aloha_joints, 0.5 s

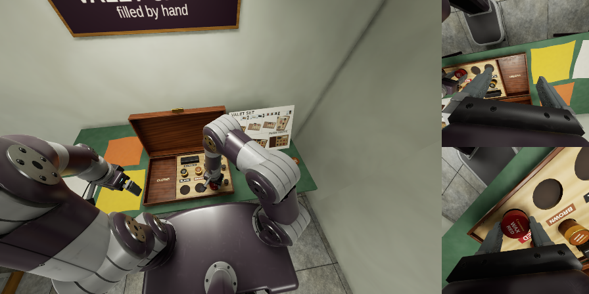R joints -34 33 46 96 0 5 64, 321 -16 871, 1 1 -100, 50 87 1, 55. L joints 35 -12 21 131 0 39 -55, 250 322 1125, 1 1 -100, 34 94 1, 94. Torso joints 806. Base. Head -8 55. Camera 13 -9 1671, 57 -8 -82, -14 -99 0
[0.608, -0.202, 0.375, 2.279, -0.002, 0.681, -0.956, 1.00, -0.585, 0.572, 0.799, 1.672, -0.007, 0.084, 1.114, 0.59, 0.806, 0.000, 0.000, 0.000, -0.140, 0.960]

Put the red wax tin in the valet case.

[0.608, -0.202, 0.375, 2.278, -0.002, 0.681, -0.956, 1.00, -0.582, 0.585, 0.802, 1.664, -0.008, 0.077, 1.112, 0.53, 0.806, 0.000, 0.000, 0.000, -0.140, 0.960]
